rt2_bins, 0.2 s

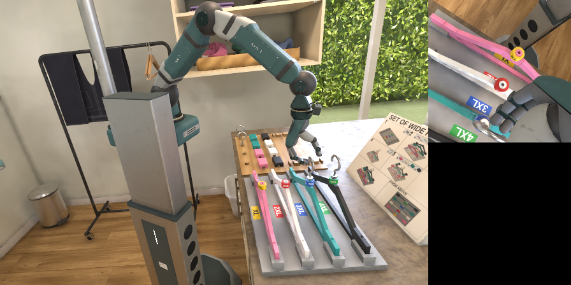R 63 -567 227, 16 -58 -80, -21 77 -60, 32, tips 15 23 124, 21 70 125, 4 71 125. Base. Camera -671 -659 603, 78 48 -39, 48 -87 -10

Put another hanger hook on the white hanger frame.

0 139 138 140 128 128 134 170 128 128 128 128 128 128 128 128 128 128 128 128
